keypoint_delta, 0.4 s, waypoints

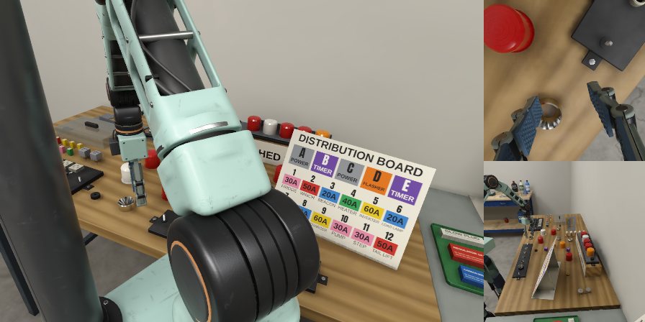R -247 487 649, 2 100 -1, 44 -2 -90, 62. Base. Camera 558, 4 49 87, 100 -8 0

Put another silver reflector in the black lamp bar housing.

R459509518496499501497501502
